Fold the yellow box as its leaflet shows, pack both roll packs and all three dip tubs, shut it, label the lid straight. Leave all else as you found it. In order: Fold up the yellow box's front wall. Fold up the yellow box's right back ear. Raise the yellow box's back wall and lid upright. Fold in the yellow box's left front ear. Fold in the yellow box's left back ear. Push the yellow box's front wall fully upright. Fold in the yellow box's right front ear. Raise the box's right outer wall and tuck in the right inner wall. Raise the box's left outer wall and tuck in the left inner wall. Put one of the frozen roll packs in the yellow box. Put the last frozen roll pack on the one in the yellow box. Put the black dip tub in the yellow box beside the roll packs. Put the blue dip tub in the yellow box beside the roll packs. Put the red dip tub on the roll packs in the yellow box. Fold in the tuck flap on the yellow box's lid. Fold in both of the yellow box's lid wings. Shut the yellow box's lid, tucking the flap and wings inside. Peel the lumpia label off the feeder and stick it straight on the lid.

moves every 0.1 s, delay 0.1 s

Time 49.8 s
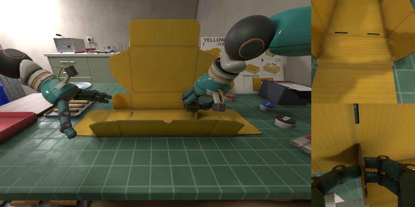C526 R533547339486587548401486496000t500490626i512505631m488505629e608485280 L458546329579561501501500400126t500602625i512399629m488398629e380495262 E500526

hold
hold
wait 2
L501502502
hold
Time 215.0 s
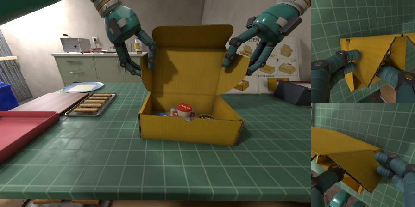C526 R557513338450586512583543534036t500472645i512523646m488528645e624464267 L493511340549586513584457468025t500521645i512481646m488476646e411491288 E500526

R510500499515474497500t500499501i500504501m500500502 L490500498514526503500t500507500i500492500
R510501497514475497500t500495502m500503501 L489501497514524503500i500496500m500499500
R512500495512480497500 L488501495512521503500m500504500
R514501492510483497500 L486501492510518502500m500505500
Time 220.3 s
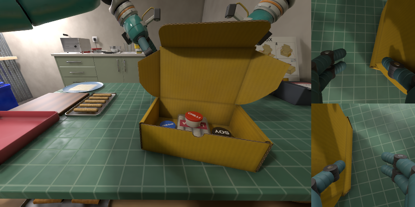C526 R545513341443582506521507597059t500462646i512538646m488538647e618471274 L503511348557582493498493400063t500543645i512463647m488463647e426487294 E500526

R503501499496505501500 L497500499497495501500t500502500
R503501498495507501500 L496500500495493501500t500500501
R507503497491514501500 L492503499490486501500t500498501
R512503496486521502500 L488503498486479502500t500497501
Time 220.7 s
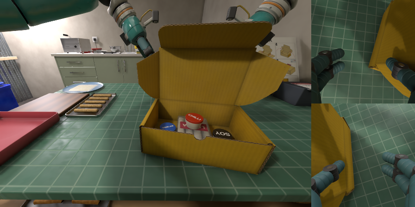C526 R546514340443582507532514594060t500461646i512538646m488538647e619471273 L501513348557582493509485402066t500545645i512462647m488462646e424487294 E500526

R514504494482524503500 L485503497483475503500t500497501
R516504493482525502500 L483504498482474503500t500496500
R518504494485522502500 L481504499485478502500
R522502496489516501500 L477502501490485501500t500497500
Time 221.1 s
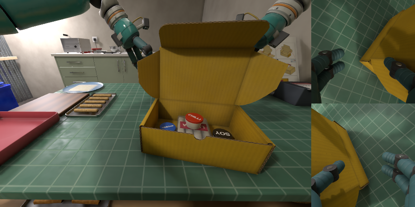C526 R553516338443582507562537570060t500461646i512538646m488538647e623469268 L494514347557582493544463418062t500541645i512462647m488462646e419489291 E500526

R530496497497503500500 L470496505498497500500
R535489499506491499500 L466490507506509499500
R534485500512483499500 L468486508511516499500
R529485501513481498500e505492493 L472485508512519499500
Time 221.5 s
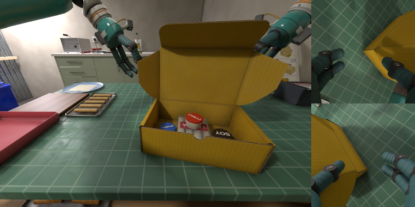C526 R566513337443582507561537570060t500461646i512538646m488538647e627467263 L481511349557582494543463418060t500539645i512462647m488462646e412486290 E500526

R516490501508488499500 L484490505508513499500
hold
R500500500 L500499500
hold
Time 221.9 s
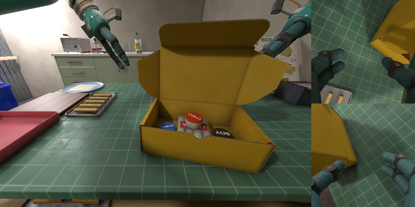C526 R572509337443582507550529581060t500461646i512538646m488538647e628465262 L475508350557582493530471409060t500539645i512462647m488462646e411484290 E500526

R501500500t500504500i500496500m500496500 L500500499501501501500t500504500i500496500m500496500
R504500499t500512500i500488500m500488500 L497502492505508503500t500508500i500492500m500492500
R508500497t500512500m500488500 L495503484511517506500i500492500
R512500495t500504499i500497500m500497499 L492504476516525510500
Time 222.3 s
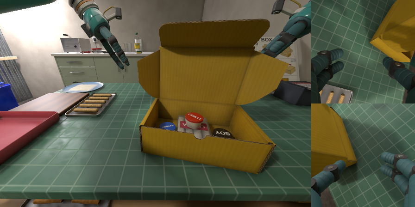C526 R573509337443582507551529581047t500468646i512532647m488532647e629464261 L474508348553584493523478405069t500544645i512458647m488458647e409485289 E500526

R515500494t500514496i500489498m500489497 L490504469520531512500e479497490
R516500495501499499500t500503500i500499500m500498500 L489506465522535513500e475497487
R514500495t500512497i500491498m500491498 L490507462522537513500
R511501496500499499500t500496502i500501501m500501502 L496509459520537511500
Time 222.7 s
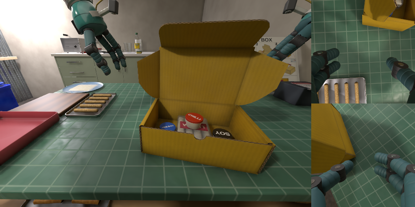C526 R580509335443582507550528582030t500477644i512525646m488524646e631463257 L470511334534594501477510403075t500547645i512454647m488455646e399484284 E500526

R507501497501499498500t500496501m500501501 L503509456516536508500
R503502498502498497500 L509510453512535505500
R500501499502498497500 L514511453509534503500
R498501500501498497500 L518512453508534503500
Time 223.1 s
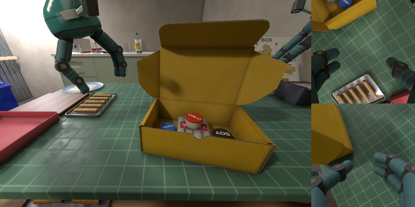C526 R582510333446584507549524584033t500475645i512525647m488524647e631463256 L472515315526596509429525434075t500547645i512454647m488454646e393487279 E500526

R497502500501498497500 L521511456507533503500
R495502500502497496500 L529511464506529505500
R495502500502497496500 L538512472506526507500
R496502501502498497500 L545511479505523508500e547495528
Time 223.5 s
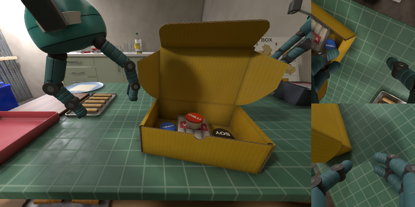C526 R581511333450586507547520586034t500474645i512525647m488525647e631463257 L483521297523597508405524478075t500547645i512454647m488454646e402490284 E500526

R496502501502498497500 L548511482505521508500e554487529
R496501500502498497500 L549511484506521509500e560487525
R497501499501498498500 L549512483505521509500e563483521
R498500500501499499500 L547513485505520508500e560484513
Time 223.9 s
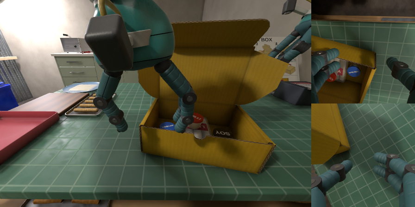C526 R579511333454588508545515588034t500474645i512525647m488525647e630462258 L504526288512599511401510513075t500547645i512454647m488454646e428483295 E500526

R498502500501499499500 L542518488504517507500e553495505
R498501500501499498500 L527528497503511504500
R497501500 L512537506501505501500
R497500501501499499500 L504528512
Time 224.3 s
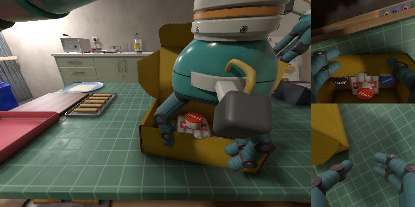C526 R578512333455589509544513589034t500474645i512525647m488525647e630462258 L519537286505599515406499534075t500547645i512454647m488454646e444485296 E500526

L503514515
R500500500 L503505517500498500500
R500500500500500499500 L502501518500496500500
R499500500 L502500518501495499500
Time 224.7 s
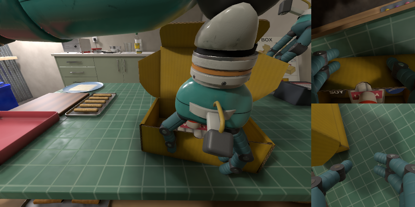C526 R578512334456589509543512589034t500474645i512525647m488525647e630462259 L520543292504599514405500532075t500547645i512454647m488454646e444487296 E500526

L501500518501495500500
R499501500500499500500 L501500518500495500500
L502500518500496500500
L502500519500496500500
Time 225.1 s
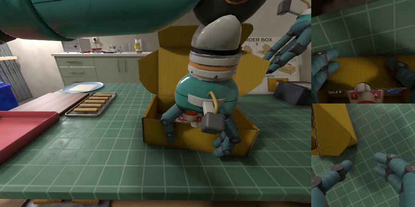C526 R577512334457590509543512590034t500474645i512525647m488525647e630462259 L521543300504599515403500525076t500547645i512454647m488454646e444486296 E500526

L502500518500495500500
L502500518500495500500
L501500516500496500500
L500496505501496500500
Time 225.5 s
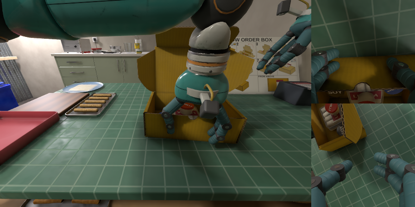C526 R577512333457590509543512590034t500474645i512525647m488525647e630462259 L522543309503599515402500519076t500547645i512454647m488454646e445485296 E500526

L498490495500495499500t500495500i500504500m500505500
L490478493499488494500t500488500i500512500m500512500
L481466497499479490500t500488500m500512500
L475460502498472487500t500488500i500512500m500512500
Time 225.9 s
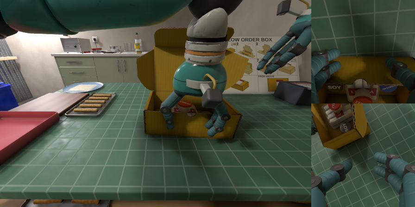C526 R577512333457590509543512590034t500474645i512525647m488525647e630462259 L519535307507599515400506504062t500540645i512460647m488460646e438484296 E500526

L471460505497467485500t500488500i500512500m500512500
R499500501 L464468510494463485500t500494499i500505499m500505499e453497493
L458477514492460486500t500482495i500515497m500514497
L454483517491458486500t500499500i500501500m500501500
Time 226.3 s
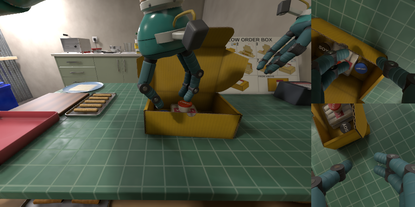C526 R577512334457590509543512590034t500474645i512525647m488525647e630463259 L505519311521596516416526453039t500528645i512472646m488472646e417483293 E500526

L453485518490457485500t500489498i500508499m500508499
R499500500 L455487518490457485500t500505503i500498502m500498502
R498500500 L458488519489456486500i500499501
R498500501 L470492521487455487500t500506502
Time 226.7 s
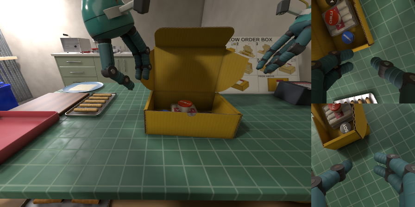C526 R577512334457590509543512590034t500474645i512525647m488525647e630463259 L485512319532593519470529409027t500521645i512477646m488477646e398485283 E500526

R498500502 L482496522484456488500m500499500
R497501502 L491499524483457488500
R496500502 L495500523484460489500
R496500502 L497500518486467491500
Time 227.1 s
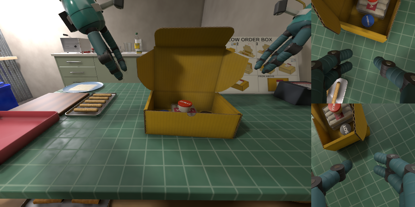C526 R576512334457590509543512590034t500474645i512525647m488525647e629463260 L477511329538591519537504407033t500526646i512475647m488475646e396488281 E500526

R497500502 L498500513489475494500
L499501507494486497500
hold
L500500500
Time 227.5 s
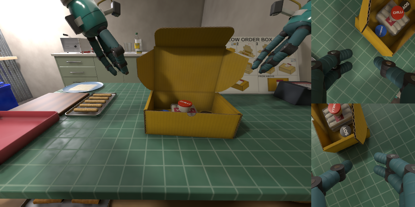C526 R575512335457590509543512590034t500474645i512525647m488525647e628463261 L476511333539590518563488424033t500526646i512475647m488475646e398489282 E500526

R500499500
hold
hold
R497501499501501500500 L504501503501501499500
R493501499502502501500 L509501507502501498500
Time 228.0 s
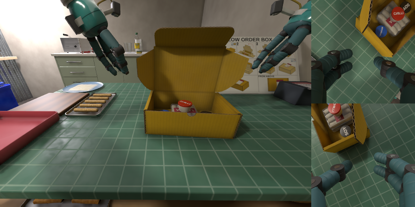C526 R574512335457590509543512590034t500474645i512525647m488525647e629463261 L476511334539590519563488423033t500526646i512475647m488475646e398489282 E500526

R490502500502502503500 L514502510502502498500
R488503501501502503500 L516502512502502498500
R486504503501502502500 L517503513502502498500
R484504507 L516504514
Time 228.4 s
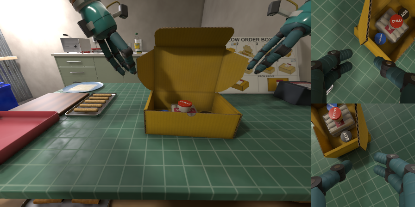C526 R570513335454588512545511588034t500474645i512525647m488525647e629464261 L483511338543588520560489421033t500526646i512475647m488475646e403490285 E500526

R483504509 L516504514
R483504510t500504500i500496500m500496500 L515503513t500495500i500504500m500504500
R489502507t500505500i500495500m500495500e493500510 L510502508t500494500i500505500
R495500503i500495500m500495500 L505501504i500505500m500505500
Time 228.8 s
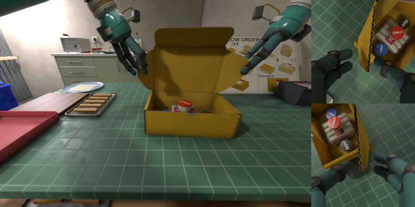C526 R562515339454588513546511588031t500476645i512524647m488523647e625466266 L489513344543588520560489421030t500524646i512477647m488476646e410490288 E500526

Rt500505500i500495500m500495500 Lt500494500i500505500m500505500
R499501500t500505500i500495500m500495500 Lt500494500i500505500m500505500
Ri500495500m500495500 Lt500494500i500505500m500505500
Rt500505500i500495500m500495500 Lt500494500i500505500m500505500
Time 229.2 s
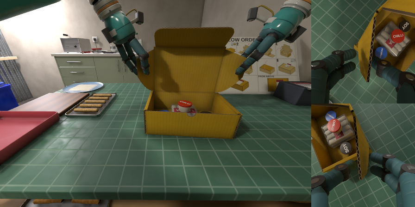C526 R562515340454588513546511588019t500482645i512518647m488517647e625466267 L490513345543588521560489421017t500517646i512483647m488482646e410490288 E500526

Rt500505500i500495500m500495500 Lt500494500i500505500m500505500
Ri500495500m500495500 Lt500494500i500505500m500505500
Rt500505500i500495500m500495500 Lt500494500i500505500m500505500
Rt500505500i500495500m500495500 Lt500495500i500505500m500505500
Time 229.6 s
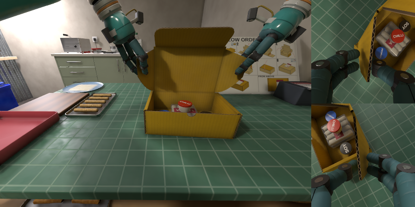C526 R562515339454588513546511588008t500487645i512512647m488512647e625466266 L490513345543588521560489421005t500510646i512488647m488488646e410490288 E500526

R500500500500501500500i500495500m500497500 Li500506500m500505500
R500500499500503501500t500505500i500495500m500500499 L500500500500498500500t500499500i500506500m500500499
R497500497499512502500t500501499i500499499m500498499 L501500498499493499500t500492497i500505498m500505498
R494500494498522502500t500511494i500491495m500489495 L503500497498489498500t500480489i500513493m500513494
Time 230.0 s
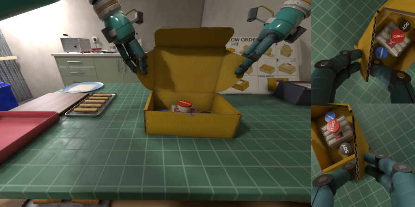C526 R562515339454587515550511586001t500491646i512509647m488510647e626466265 L490513345543588522562489422000t500508647i512492648m488489647e410490288 E500526

R492500491498529503500t500521488i500483491m500480491 L503500497498486497500t500471481i500521488m500522489e498502498
R491500490498532504500t500528482i500477488m500474487 L504500496498484497500t500470479i500523486m500524487
R490500491497532504500t500527483i500479489 L504500496498483496500t500471480i500523487m500525487
R490501493497530505500 L505500496498482495500m500524488
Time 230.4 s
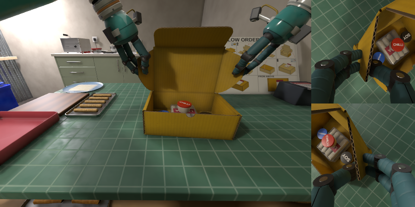C526 R558515336461586532581516556000t500493644i512506645m488509646e629462260 L492513343541587528577483438000t500505645i512493646m488490646e410492287 E500526

R490501495498526507500 L507500496498482494500
R490501496498522509500i500481490 L509501496498481493500
R489501497499520509500 L510501496498481492500
R489501498499519509500 L511501496498481491500
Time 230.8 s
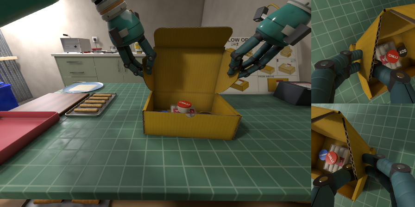C526 R554515334466584543594526522000t500493644i512505645m488509646e629463260 L495514341540584537589474463000t500505645i512493646m488490646e412496286 E500526

R489501500500516508500 L511500497499484492500
R490501501500513507500 L511500498499488494500
R490501502500510506500 L511500499500490495500e507504501
R490501503501508504500 L511500500501492496500
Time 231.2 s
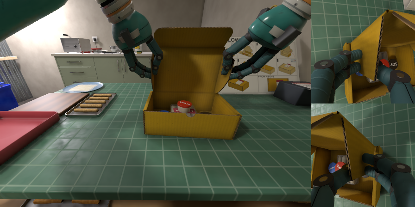C526 R550515334469581550594535500000t500492645i512506645m488508646e628465261 L499514341539581544592465484000t500506646i512492646m488491646e415500286 E500526

R489501503501507504500e495514507 L511500501501493496500
R489501503501506504500t500528481m500478488e495525506 L512500501500494496500
R490501502501505504500e494533505 L511500500500496496500
R491501501501503504500e493534504 L510500499500498496500e510510499
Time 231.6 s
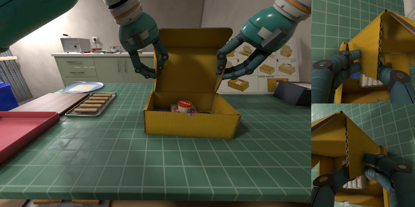C526 R547515335473579555592538489000t500492645i512508645m488508646e626474264 L501514341535579550592461496000t500506646i512490646m488491646e418501287 E500526

R492500501500501503500e495523502 L509499499501500497500e508509498
hold
hold
hold
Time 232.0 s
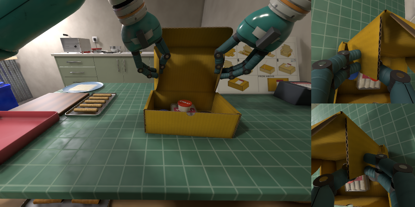C526 R547515335476579556591539485000t500492645i512508645m488508646e625479265 L502514342534579551592461500000t500506646i512490646m488490646e420502286 E500526

R494500500501496503500t500522487i500483493m500482492 L507499499500505497500t500477486i500520491m500518492
R494500501501495503500t500508496i500494498m500494498 L507499500500506497500t500492496i500507498m500506498e503507497
R494500502500494503500t500499500i500501500m500501500 L506499501500507498500t500501500i500499500m500499500e505509496
R495500503500493502500t500498500i500501500m500502500 L506499501500507498500t500502500i500499500m500498500e504508497
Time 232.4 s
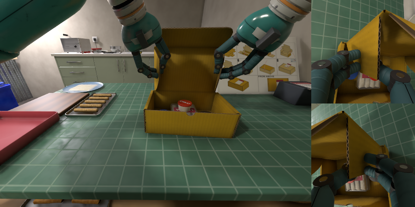C526 R546515336473578556591540487002t500490646i512510646m488509646e625479265 L503513342536579550592460496001t500507646i512488646m488490646e421504286 E500526

R495500504500493502500t500497500i500502500m500503500 L506499502500507498500t500503500i500498500m500497500e502504499
R495501504500494502500t500497500i500502500m500504500 L505501503500506499500t500504499i500499499m500497499
R495501505500495501500t500493499i500504500m500507500 L506501504500506499500t500510499i500496499m500492500
R496501504500495500500m500505500 L505502503500506499500i500499499m500495500
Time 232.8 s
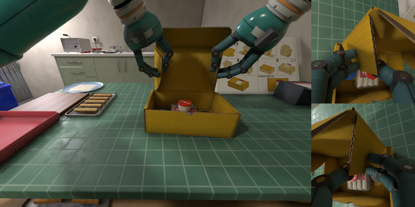C526 R544514337468578554591541494012t500486646i512517647m488513646e625479265 L505513343541578547591459490012t500513646i512481647m488485646e422505286 E500526

R499501502499493499500t500487499i500510500m500511500 L501502502500507501500t500515499i500491499m500488500
R503501499499492499500t500488500i500513499m500512500 L497501500500508502500t500512500i500488500m500489501
R507500497500492498500t500491500i500514499 L493500498500508502500i500486499m500492500
R510500496500492497500i500511499 L490500498500508503500i500489500
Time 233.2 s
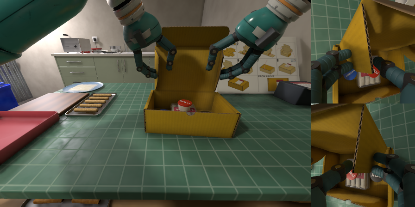C526 R545515337464579550592539504037t500473645i512529646m488525646e626478264 L503513343544579543590461480038t500527645i512470646m488473647e420504286 E500526

R510500496499491496500i500500501m500503500 L489500498500509504500i500499500m500499500
R510501496499490496500i500495501 L489500498500510504500i500506501
R510500497500489495500 L490500499501512505500
R511500499501487494500 L490500501501514506500m500501500
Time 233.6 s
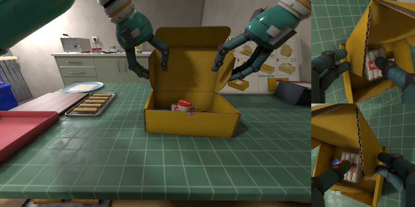C526 R550515335463581544593533517040t500472645i512529647m488528647e628475261 L499513342545582537588467466040t500528645i512470647m488472647e416501286 E500526

R511500501501486493500m500499500 L490500503502515506500i500503500
R510500501501485493500 L490500503502515506500
R510500501501485493500 L490500503502515506500
R510499500501486493500m500499500 L490500502502514506500
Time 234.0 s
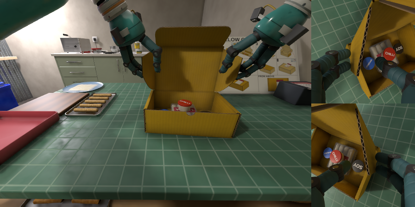C526 R554515335462585537589523539039t500472645i512527647m488528647e629473260 L494513343544585529581477446038t500528645i512473647m488472647e414497287 E500526

R510499494501490495500 L488499496502509505500
R510498487501495497500 L488498489501505503500
R510498482500498498500 L488497485501503502500
R509498482500499498500 L488497484
